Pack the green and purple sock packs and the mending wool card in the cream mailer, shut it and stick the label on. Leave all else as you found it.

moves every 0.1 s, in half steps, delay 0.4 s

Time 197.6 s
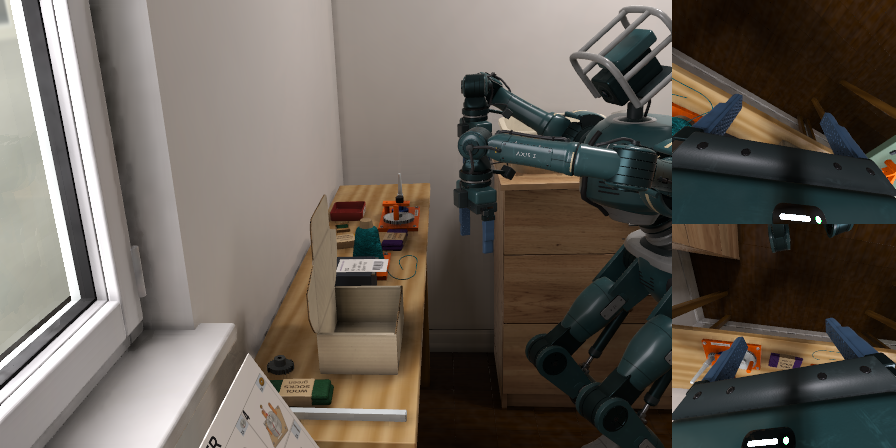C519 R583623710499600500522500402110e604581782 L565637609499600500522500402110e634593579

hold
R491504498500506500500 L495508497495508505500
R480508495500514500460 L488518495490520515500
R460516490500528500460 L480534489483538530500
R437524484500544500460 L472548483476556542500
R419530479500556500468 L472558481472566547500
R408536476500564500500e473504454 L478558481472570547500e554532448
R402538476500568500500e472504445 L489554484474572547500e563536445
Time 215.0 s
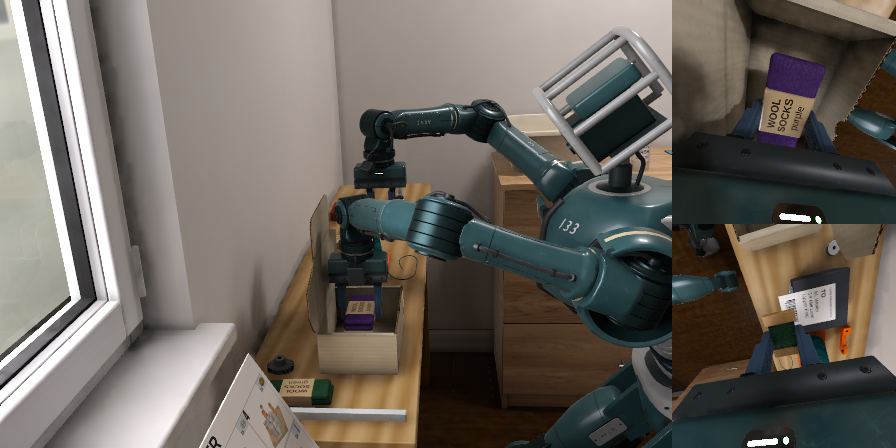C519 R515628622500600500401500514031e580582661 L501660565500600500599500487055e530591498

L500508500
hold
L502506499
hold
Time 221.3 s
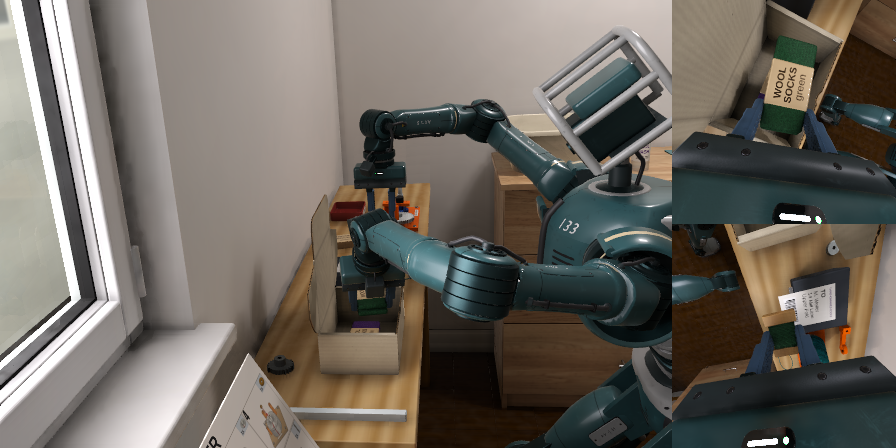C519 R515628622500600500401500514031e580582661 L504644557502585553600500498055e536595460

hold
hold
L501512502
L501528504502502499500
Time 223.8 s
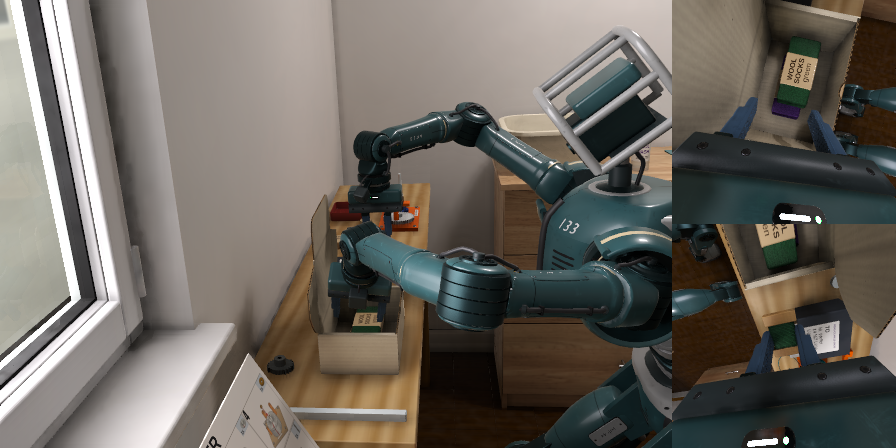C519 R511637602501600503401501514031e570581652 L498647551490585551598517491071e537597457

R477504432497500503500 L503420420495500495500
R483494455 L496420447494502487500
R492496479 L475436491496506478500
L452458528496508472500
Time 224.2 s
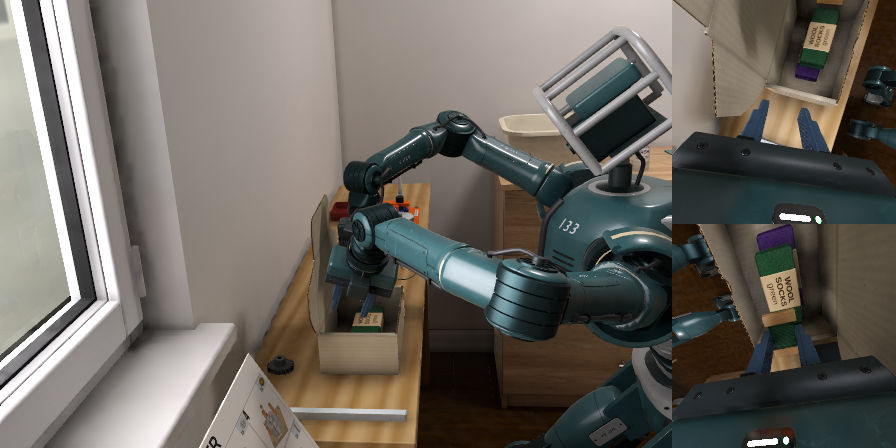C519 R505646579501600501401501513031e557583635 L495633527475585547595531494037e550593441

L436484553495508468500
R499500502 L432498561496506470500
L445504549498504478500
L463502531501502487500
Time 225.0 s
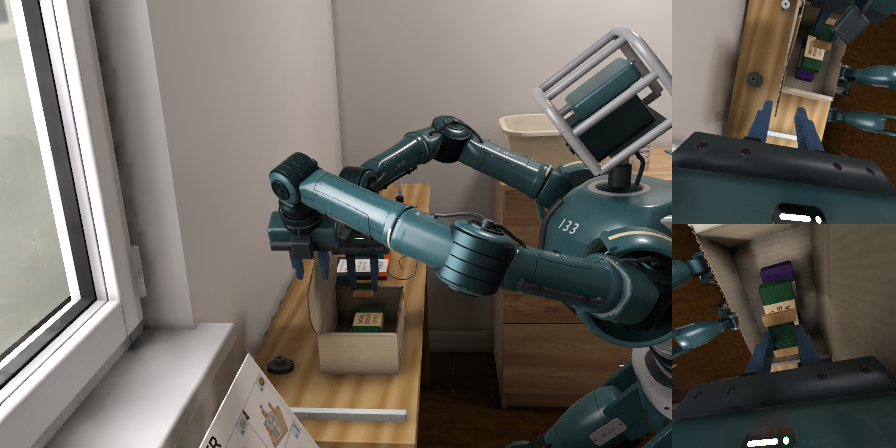C519 R503645571500600500401500513031e553584627 L480617530505590543599501486032e537588465

R500502500
R499510498
R501522496
R500538494
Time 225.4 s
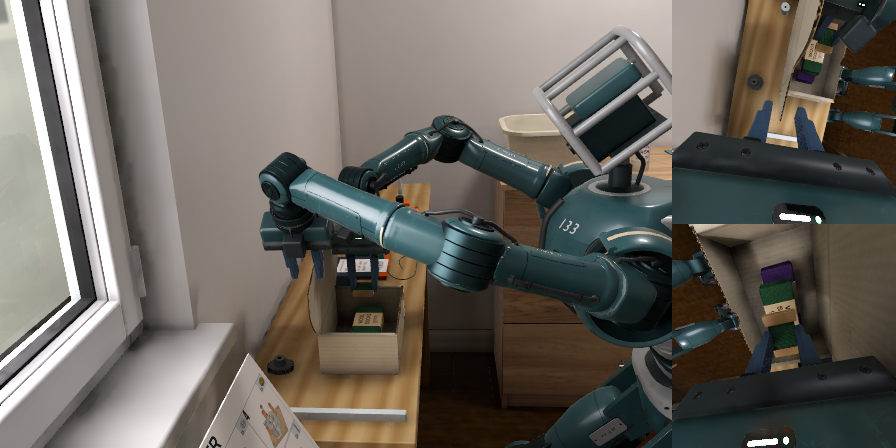C519 R503645571500600500401500513031e553584627 L479617531507590543599500485032e536588467

R500550494
R501554496
R501548498500502500500
R500534500
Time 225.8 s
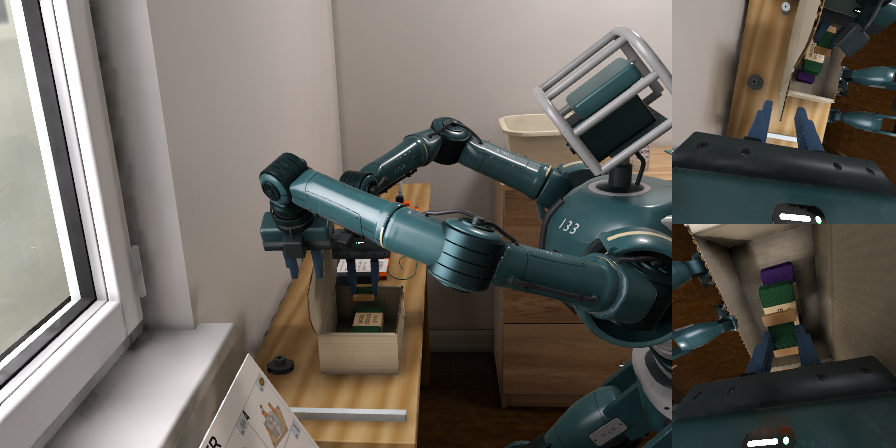C519 R503648570500600500401500514031e553585627 L479617531506590543599500486032e536588467

R500520500500500500517
R500508500
hold
hold
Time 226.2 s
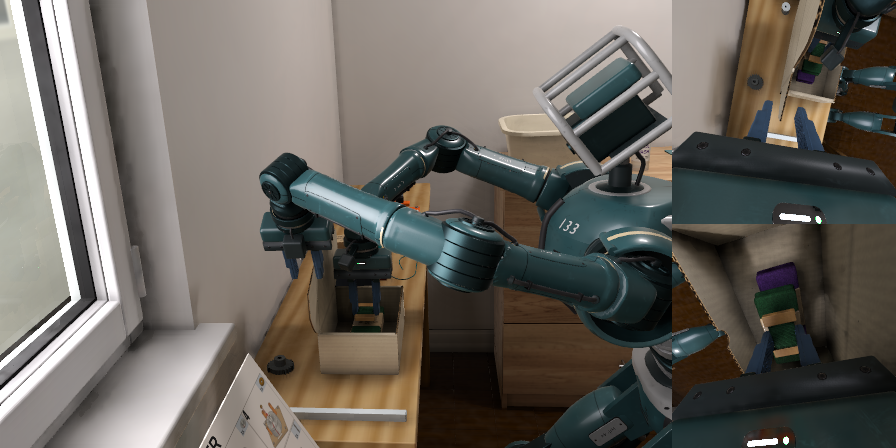C519 R503659569500600500401500514031e550590626 L479617531506590543599500486032e536588467

hold
hold
R503484503498500501500
R507468509496500501500
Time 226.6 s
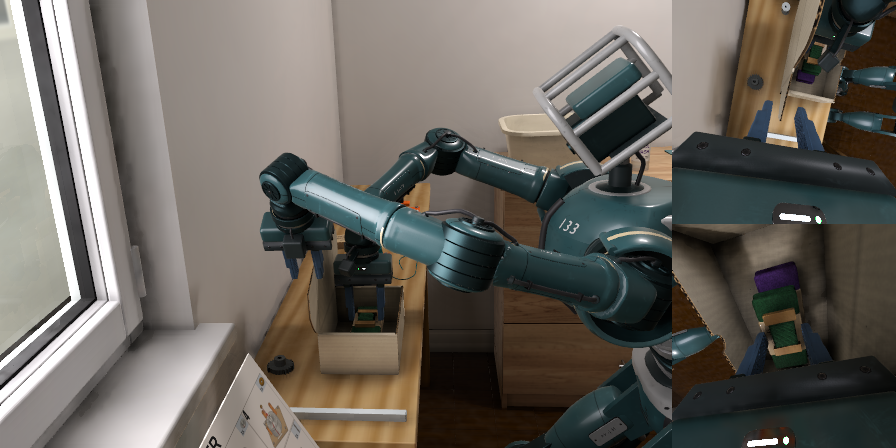C519 R503660569500600500401500514048e550590626 L479617531506590543599500486032e536588467

R515446523490500501500
R520432540481500499484
R522430564473500499500e553486593
R520442586469500500500e565500604
R508458602467500501500
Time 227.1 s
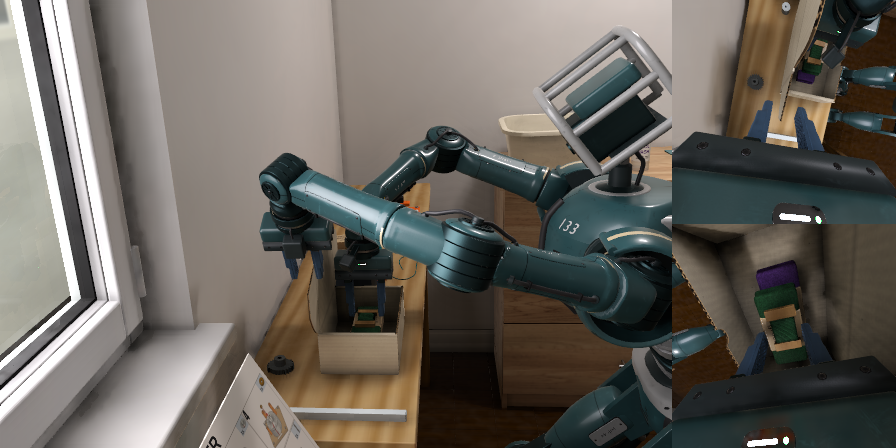C519 R504656570500600498401500514048e553588631 L479617531506590543599500486032e536588467

R493474610466500503500
R475484613466500503500
R462488610466500505500
R449480591467500507500
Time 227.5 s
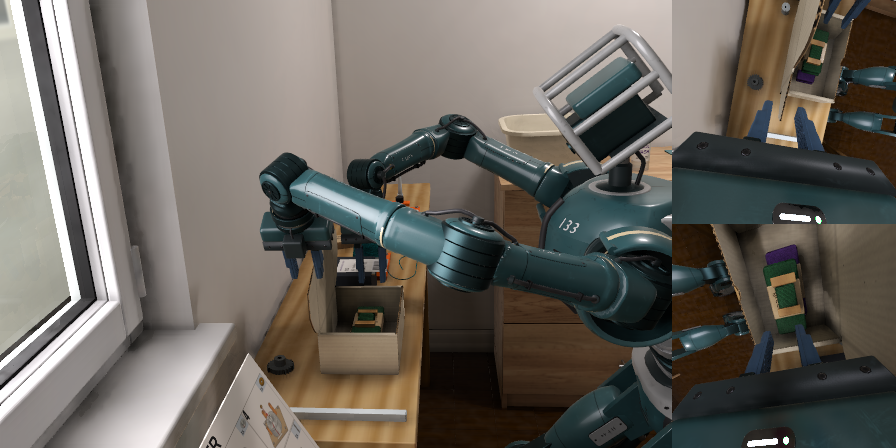C519 R508643585499598479401502514032e565588651 L479617531506590543599500486032e536588467

R440470569467502509500
R442456531471502508500
R452450501475500507500
R468452482483500505500
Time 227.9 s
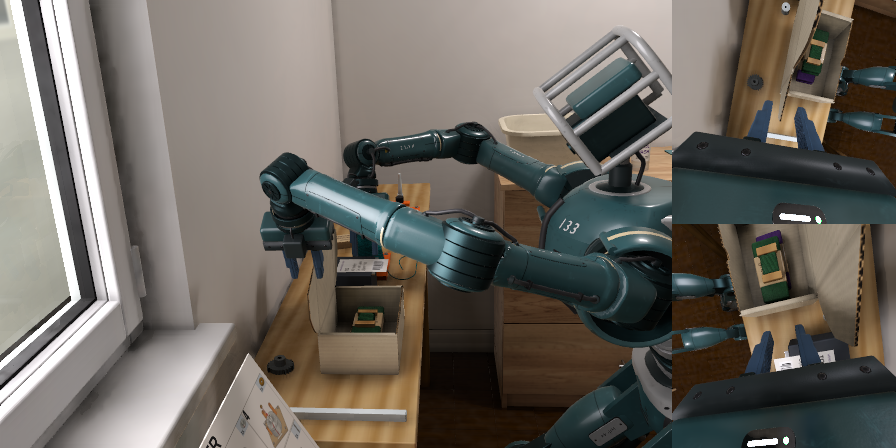C519 R502639609496590456401502513032e573598663 L479617531506590543599500486032e536588467

R482464480490500503500e489488484
R492480486
R496492495498502501500
R500500500
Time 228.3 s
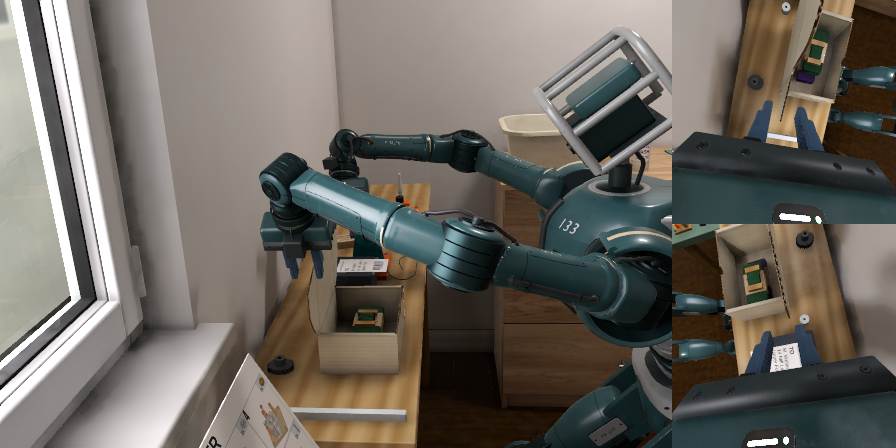C519 R491630614492578439401500514032e568600660 L479617531506590543599500486032e536588467

hold
R500504500
R499510496500498500500 L499508502
R498520492 L497516505
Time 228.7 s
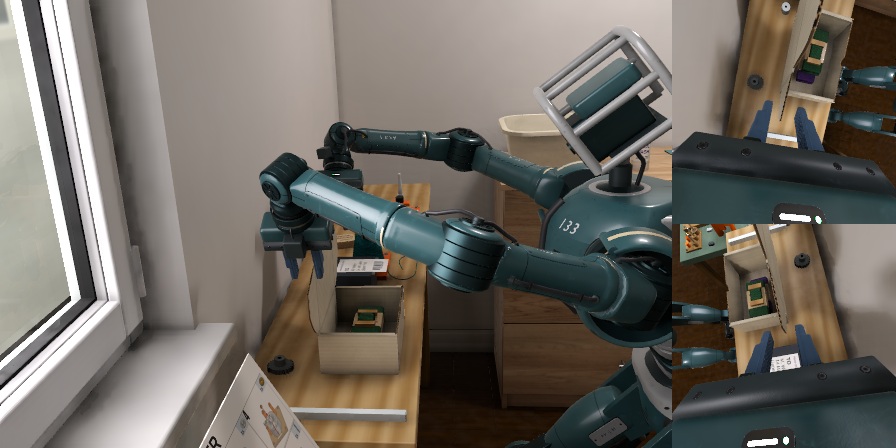C519 R489627611491576436401500514032e568598659 L479617531506590543599500486032e536588467

R495530483 L497530511
R494538477 L500538515
R494540472 L500538516e499506498
R494536472 L502534514e501508496
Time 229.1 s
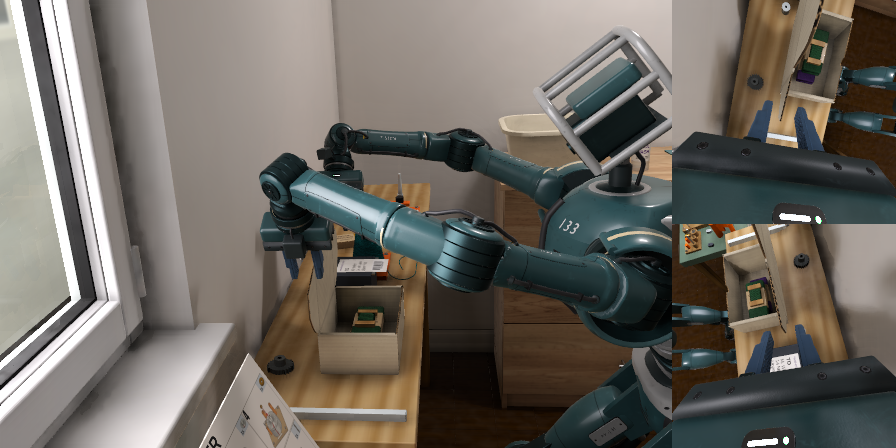C519 R489628611491576436401500514032e567599659 L479618531506590543599500486032e536588467

R498524478 L501524512e499506498
R498516486500500500468 L500518508500498500468
R498508494
L501502502
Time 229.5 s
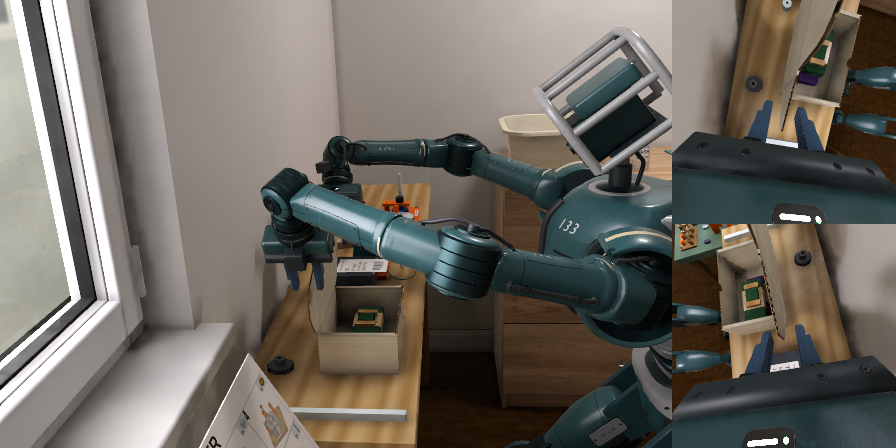C519 R488636606492576436401500513032e566602659 L478625534506590543599500486032e535590467

hold
hold
hold
hold
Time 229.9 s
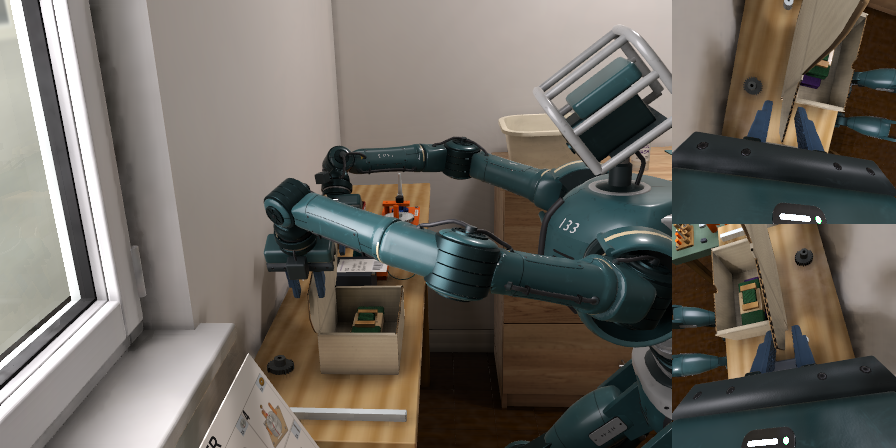C519 R488639604491576436401500514014e565603658 L479628536506590543599500486032e535591466

hold
hold
hold
R504500499501506502500 L502500499500492500500
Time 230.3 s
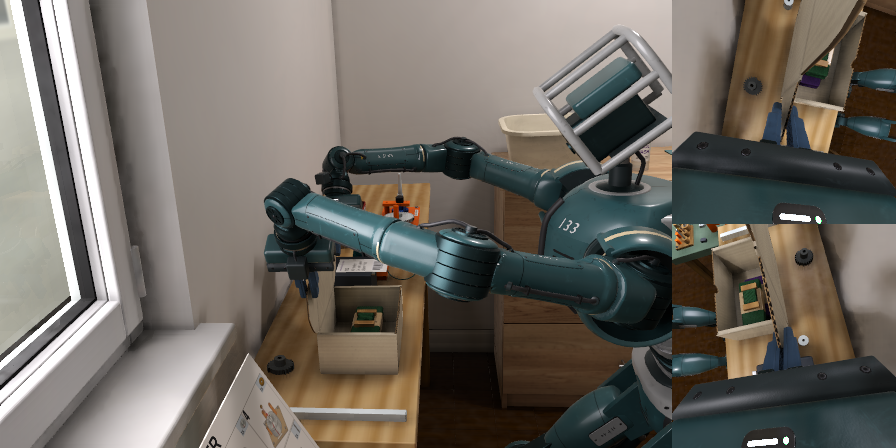C519 R488639604491576436401500514002e565603658 L479628536506590543599500486003e535591466

R508500498501516502500 L506500498500482500500
R513500496500530500500 L510500499500468500500
R517500495502542499500 L513500501502456499500
R521502492502550499500 L515500502502446499500
R522504490501554498500 L516500504500442500500
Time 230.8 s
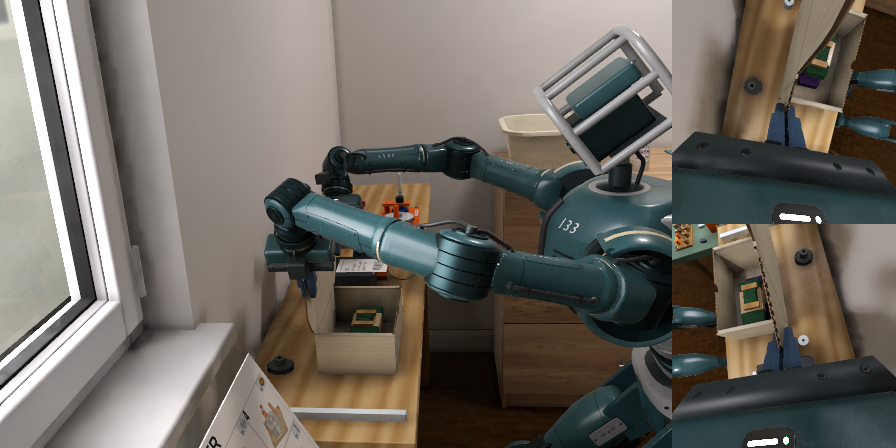C519 R488639604490576436401500515002e566603659 L479628536505590543599500488002e535591466

R521504488501556498500e542464517 L514500506499440498500
R521504486501556496500e533454505 L512500507501442498500
R518506484501556496500 L512500507502442499500
R516506483501556496500 L513500509500440500500e524454510
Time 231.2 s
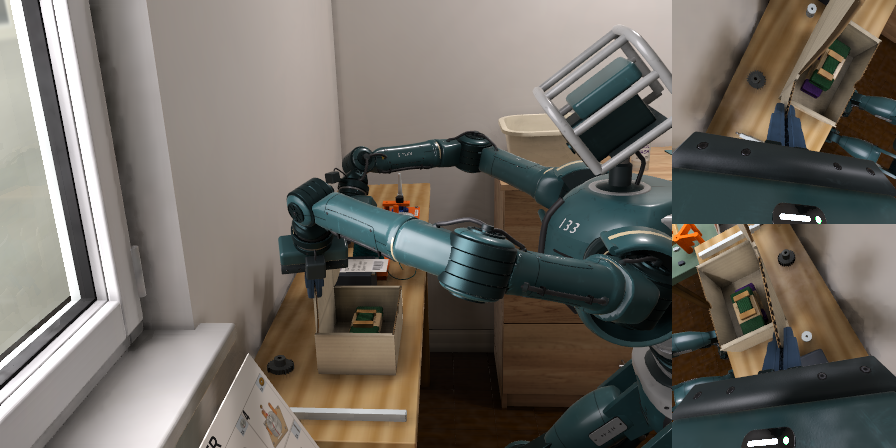C519 R492638602469576443411499546002e578600668 L482628536489590543597501523002e540587458

R516508483501556498500 L513502509502440501500e522450519
R516510483502558499500 L513502511503442503500
R514512482501558502500 L515504510504442507500
R512514482501556504500 L515504508505444511500
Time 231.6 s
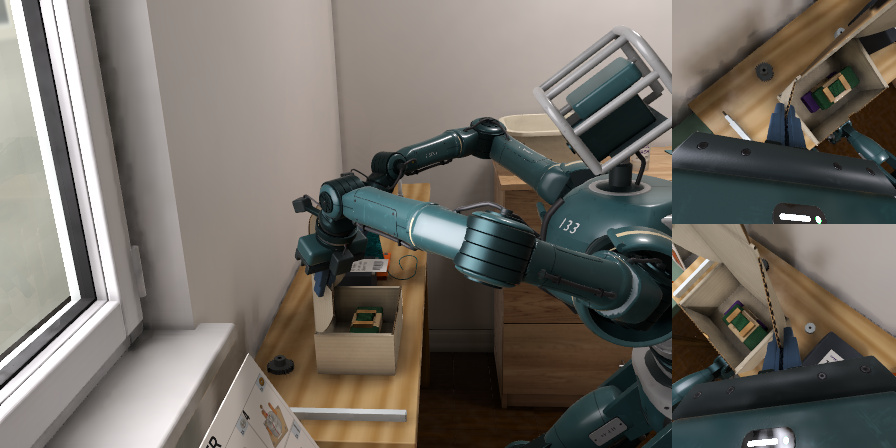C519 R496638599448575459437499577002e584590668 L484628537472589535580501560002e545579457

R510516485500554506500 L517506508508446514500
R511518487498552509500 L519508507509448516500e518466534
R509520489497550513500 L520510505510454522500e509478526
R508522492499546517500 L521512502512460528500
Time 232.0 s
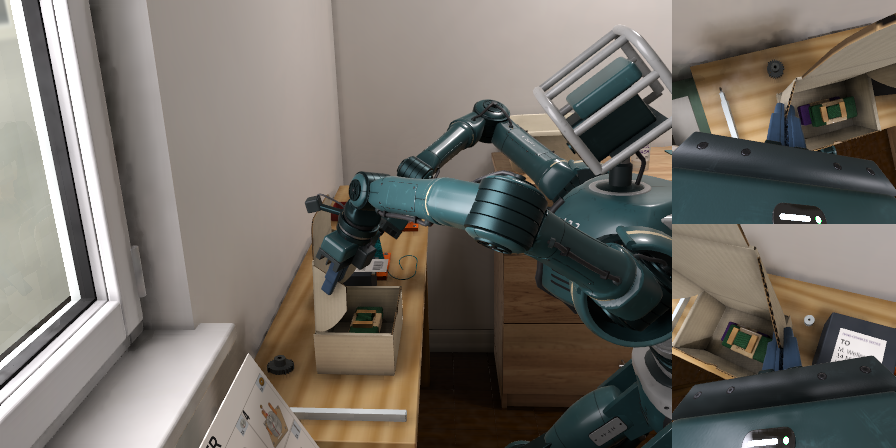C519 R499638594433572482471498596002e581580661 L487629540456587522549502587002e549569463

R509524495498538521500 L522516498511472532500e506486521
R510526499501530525500 L524520495510480535500e493502510
R509528504501520527500 L523524494510488537500e484512511
R508528508504514528500 L523524492508494537500
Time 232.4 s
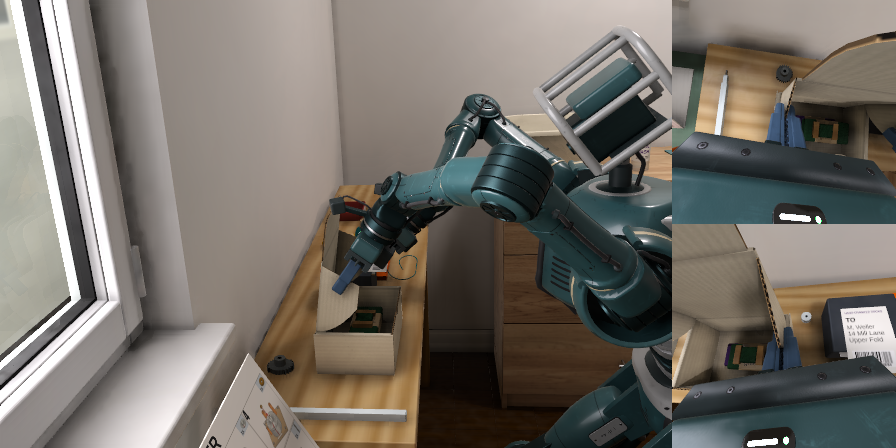C519 R501640590421561503504499600002e571577651 L492630542439579510517501598002e552563470

R507528510504510530500 L518524491507496533500
R505524511506508528500 L514520492505496526514
R503520510503508520500 L508512492504496515500
R502514506502506514500 L506506498
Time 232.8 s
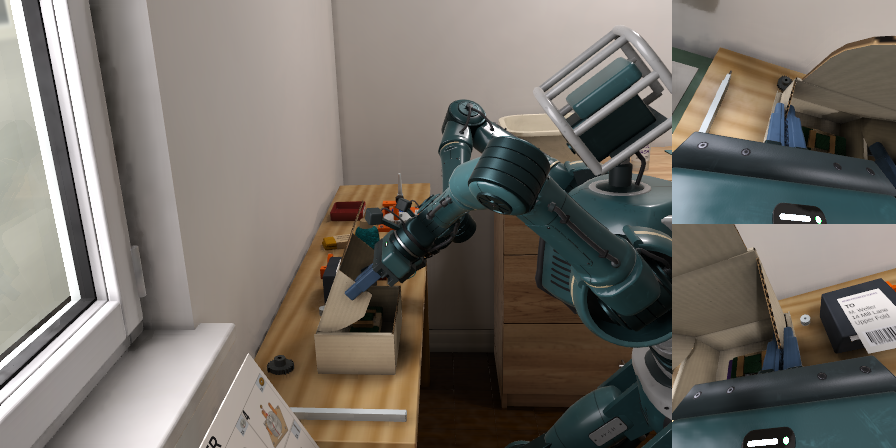C519 R503644587410542514517504599002e562581642 L496634542420560509508496600002e550564473

R501510502 L504502499502498501500
L506498500500498500500
L516492500e511488503
L529484498e519480501
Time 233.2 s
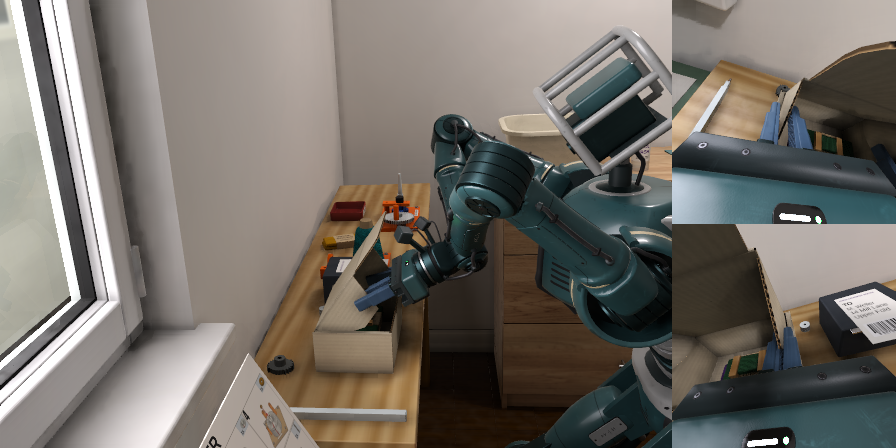C519 R505648588404524517519505598002e556587637 L499637541411545510508495600016e547566476

L541468499495504495500e533470491
L548452501485508492540
L554428506473516485540
L553408510462522477540e559470450
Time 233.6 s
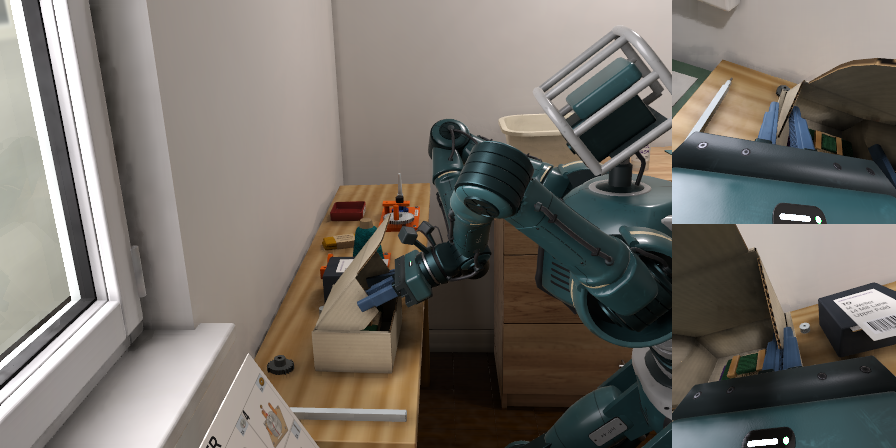C519 R505648588404521517519505598002e555588637 L502636541411545509507495600016e549564477

L549392518456530471540e549482451
L545386521453536467500e537488469
L542382526453540467500
L537382527455542467500
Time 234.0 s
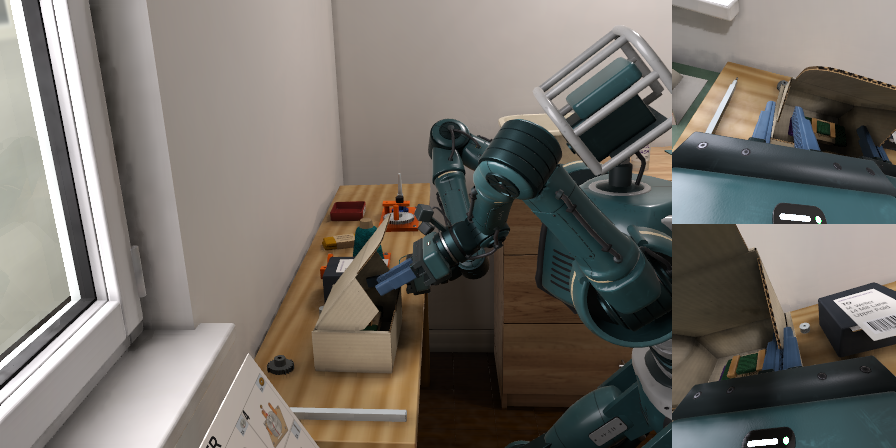C519 R505648588404521517519505598002e555588637 L512624541416553509515507599034e560556470

L524384533459544466500
L511388539462546467500
L490404544466548468500
L470428550470548469500e477498596
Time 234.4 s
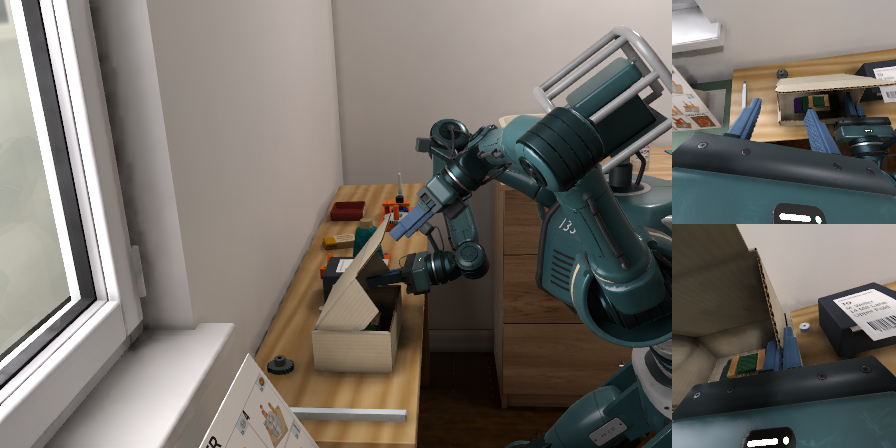C519 R505648588404521517519505598002e555588637 L521604545430571508539529588065e566554466

L449472549474550468500e463514600
L434516546474552468500e448534598
L428566533478554465500
L435598520482554466500
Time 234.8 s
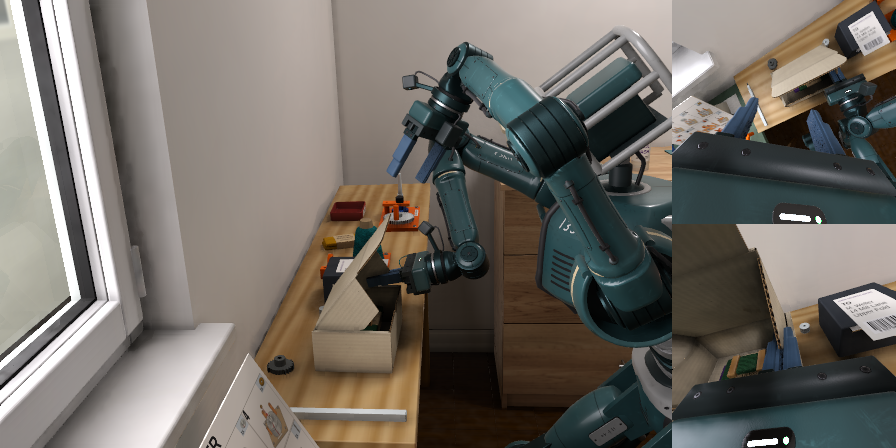C519 R505648588404521517519505598002e555588637 L524581553451587506571536560069e563552477

L446612507487552468500
L454610498491548474500
L468586497495534481500
L478562496497520488500
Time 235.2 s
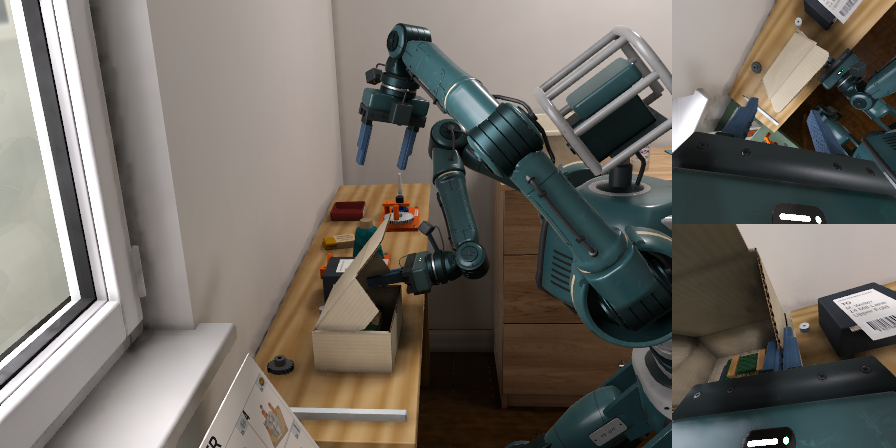C519 R505648588404521517519505598002e555588637 L511584562480598503596519518069e549562498

L489532499498508494500
L496512499
hold
hold
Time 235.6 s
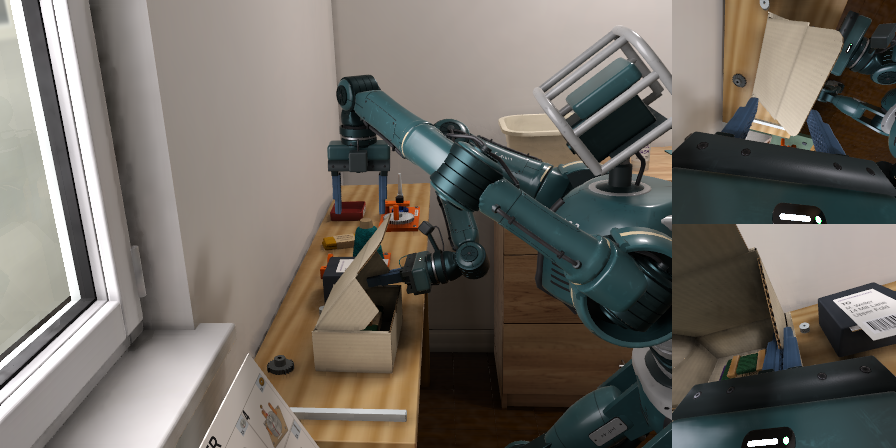C519 R505648588404521517519505598002e555588637 L503604562498600500599502488069e540573500

L501510502500502500500
L501524504500504500500
L507540504500504500500
L513548503500504500500
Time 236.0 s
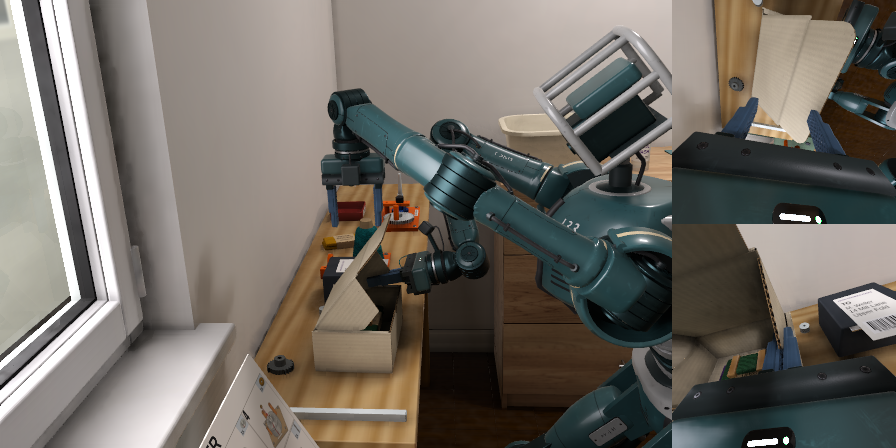C519 R505648588404521517519505598002e555588637 L502607562500600500599500486069e540574500

L516554500e492508473
L514558498
L506560498
L498560501
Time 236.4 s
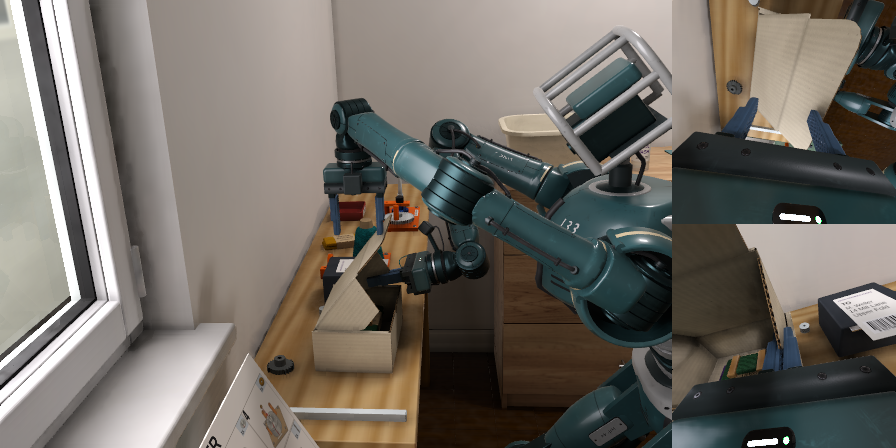C519 R505648588404521517519505598002e555588637 L503614562500600500599500483069e538576497

L492556502
L490552503501500502490
L488546501
L488540501
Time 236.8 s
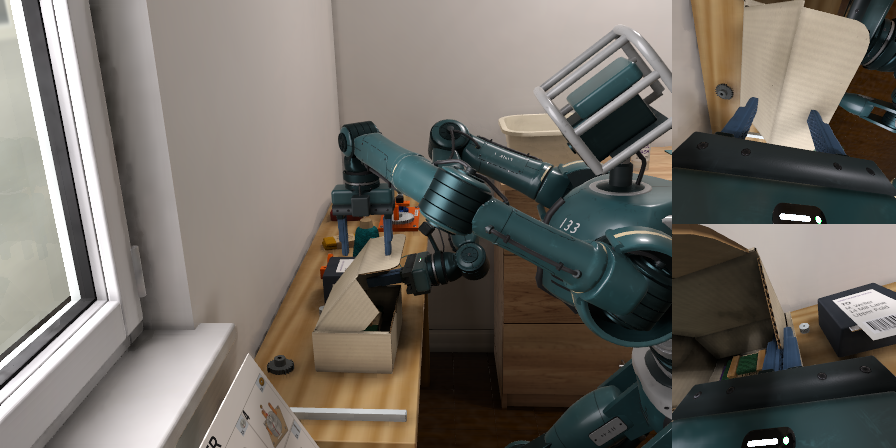C519 R505648588404521518519505598002e555588637 L505623562501600500599499483070e537578494

L490530501
L490526503500500500492
L494522502
L500520500498500499497
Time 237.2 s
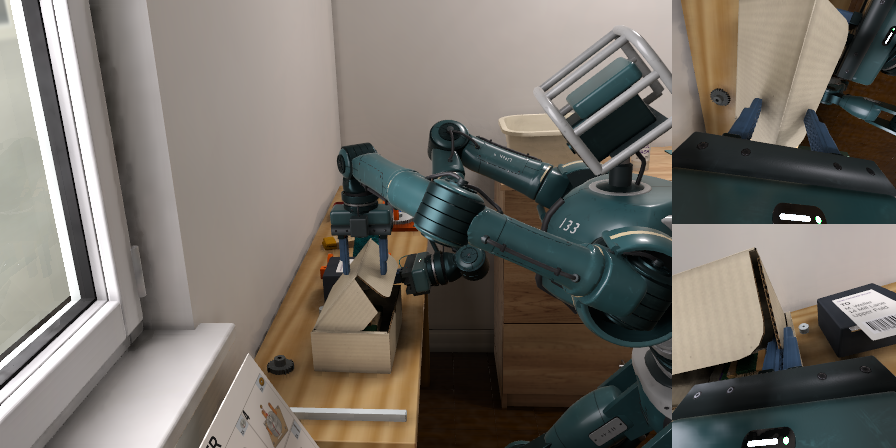C519 R505648588404521518519504598002e555588637 L504633562500600500598500483060e534582493

hold
hold
hold
hold
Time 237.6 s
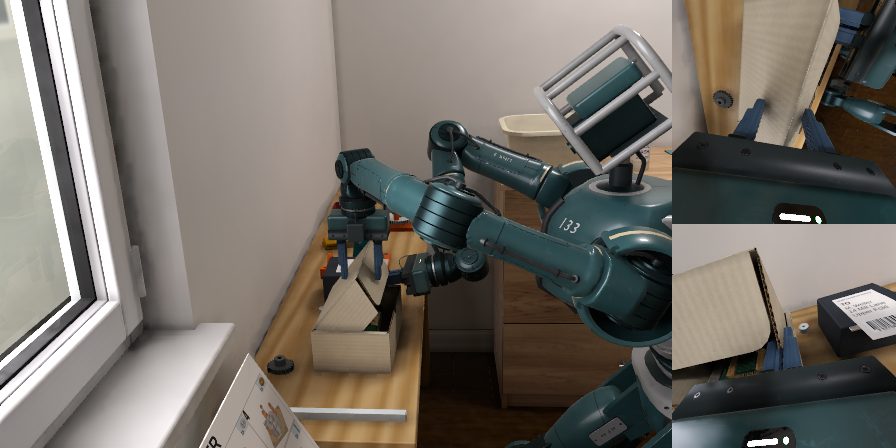C519 R505649588404520518520505598002e555589636 L502634563498600501598502483051e534583493

hold
hold
R498502501500500500500 L498500501500500500500
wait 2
R500500500 L500502500
hold
L500504500499500498500
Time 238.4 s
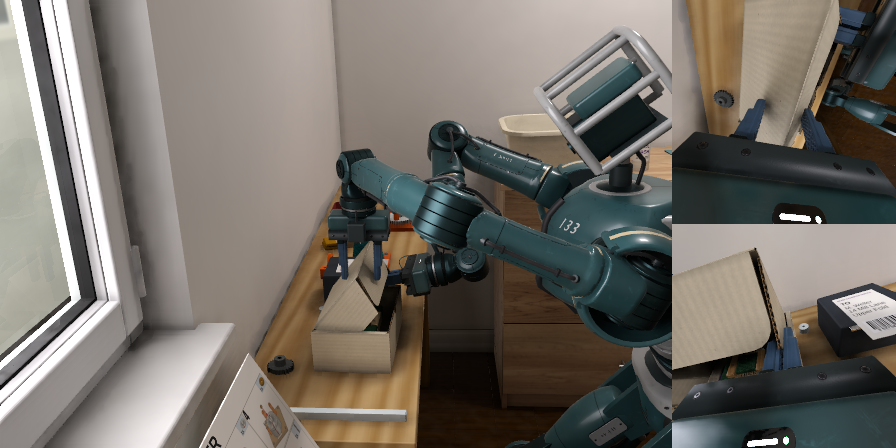C519 R505649588404519518520504598002e554589636 L502634563497600501598503483051e534583493

R500500500497500497500 L502512499499498496500
R500500500496500493510 L504518499498498494500
L506520498
R506500498496500495500
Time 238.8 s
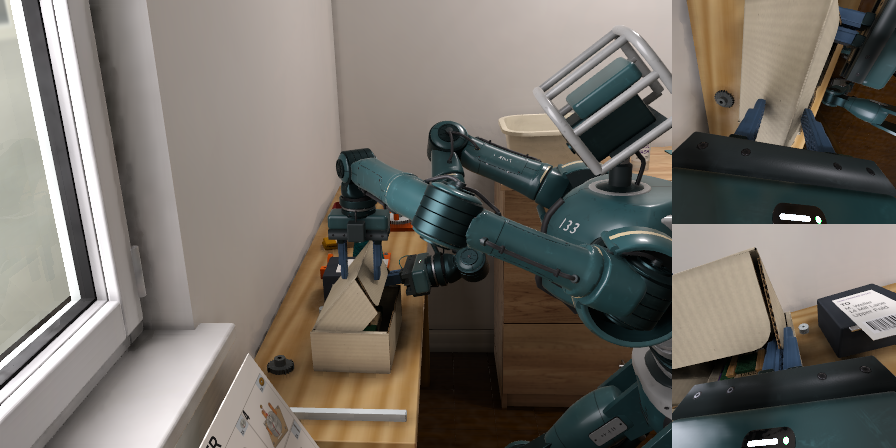C519 R505649588404520518520504598002e555589636 L502634563498600501598502483051e534583493

R517494495495500491500
R533490493496500485500 L500510500
R551484490498498478500
R558480492500494469500e538458523 L498512501500500500496
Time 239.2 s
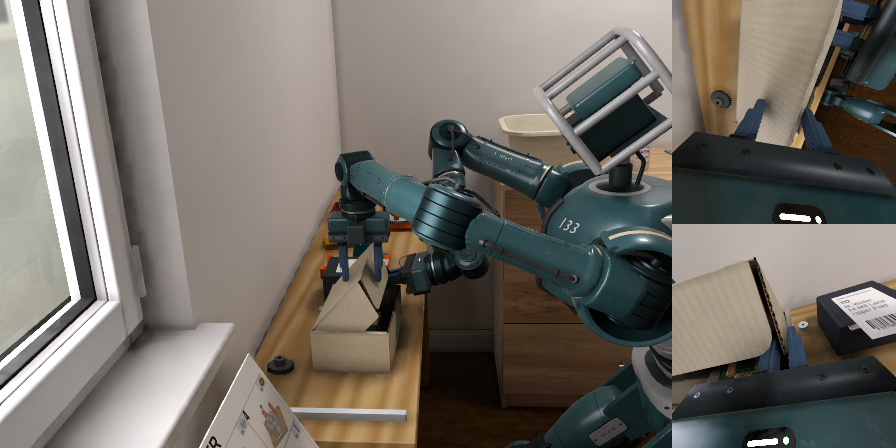C519 R505649588404523518520505598012e555588638 L503635563499600500599501483052e533584493

R552480502508488460500 L500512500500500500490
R544486515514480454500
R539488522519474449500 L500506500499498498509
R536488525521470448500 L498506501
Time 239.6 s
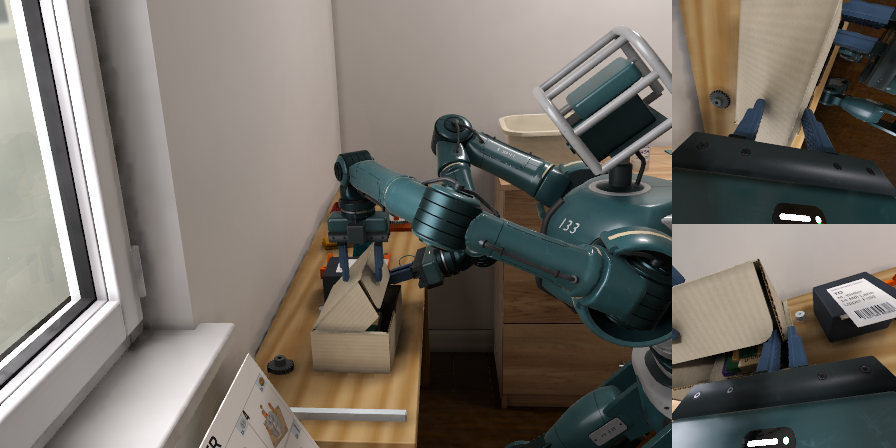C519 R514646587409538516519503598012e560583641 L503635563500600500599500483051e533584493

R532486524521468448500e582474548 L494506502
R529486523518470453500 L490504503499500498490
R524488518514476463500
R516494512510486476500
